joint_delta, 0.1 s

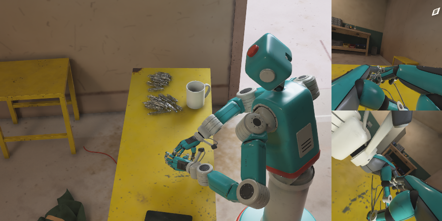R joints 79 -19 -90 78 -146 39 -136, 281 278 572, -4 40 -92, 37 86 36, 58, tips 10 0 82, 14 68 82, 2 68 82, -9 69 80, -17 57 71. L joints 136 143 -146 130 137 5 -19, 308 287 584, 76 -53 -38, -62 -77 -15, 63, tips 10 8 81, 14 -70 82, 3 -70 83, -8 -71 80, -19 -68 68. Torso joints 22. Camera -598 1127 1857, 57 -50 -65, -67 -74 -2

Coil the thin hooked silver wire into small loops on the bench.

R498495500500496504504501t502498499i500500500m500499500r500497501l499505498 L496496499500453503550500t500500500i500501500m500500500r500500500l501500499
